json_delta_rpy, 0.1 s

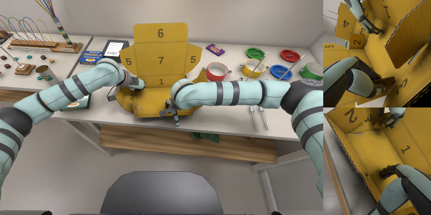R 408 -46 25, -27 -9 -96, 91 29 -28, 81, tips 13 -19 99, 18 97 99, 4 95 100. L 531 110 44, 37 15 -92, -16 98 9, 0, tips 13 -32 104, 17 -42 105, 3 -43 104. Base. Head 0 52. Camera 119 0 552, 53 0 -85, 0 -100 0

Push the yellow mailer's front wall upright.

{"right": {"position": {"x": 0.9, "y": 0.0, "z": 0.0}, "rotation": {"roll": -0.1, "pitch": 0.2, "yaw": 0.2}, "thumb": {"thumb_x": 0.2, "thumb_y": 3.9, "thumb_z": 1.5}, "index": {"index_x": -0.3, "index_y": -2.0, "index_z": 1.1}, "middle": {"middle_x": 0.1, "middle_y": -2.7, "middle_z": 1.5}}}
